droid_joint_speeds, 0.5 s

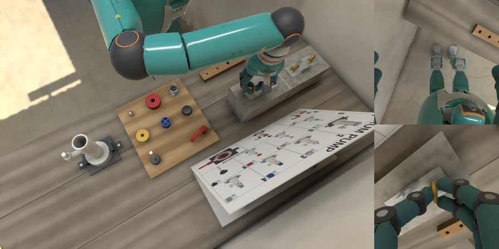R joints 109 61 -74 89 100 -93 -162, 544 -184 979, 0 1 -100, -82 -57 0, 0, tips 0 -10 146, 12 8 147, -12 7 145. L joints 170 -23 124 96 60 107 -126, 424 117 1176, 0 0 -100, 0 -100 0, 126, tips 0 75 145, 12 -74 147, -12 -74 147. Torso joints 429. Camera 601 -567 1568, -23 28 -93, 80 60 -1

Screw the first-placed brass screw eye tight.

[0.00, 0.00, 0.00, 0.00, 0.00, 0.00, 0.00, 1.00, 0.000, 0.006, -0.003, 0.000, -0.002, -0.002, 0.000, -0.005, -0.001, 0.00, 0.00, 0.00, 0.00, 0.00, 0.00, 0.00, 0.00, 0.000, 0.000, 0.000, 0.000, 0.000, 0.000, 0.000, 0.000, 0.000, 0.000]
